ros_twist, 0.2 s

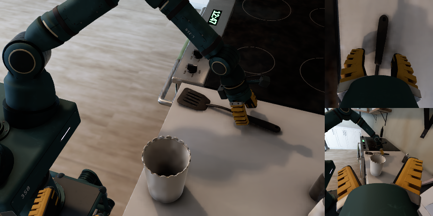R 463 -225 280, 28 96 -7, 92 -25 30, 87. L 702 307 30, 49 -7 -87, -14 -99 0, 57. Camera 678 -423 798, -22 64 -74, 95 33 0

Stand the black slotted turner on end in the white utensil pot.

right_twist: {linear: {x: 0.000, y: -0.001, z: 0.000}, angular: {x: 0.00, y: 0.00, z: 0.00}}
right_gripper: {position: 0.087}
left_twist: {linear: {x: 0.029, y: -0.005, z: -0.061}, angular: {x: 0.00, y: 0.01, z: 0.00}}
left_gripper: {position: 0.017}
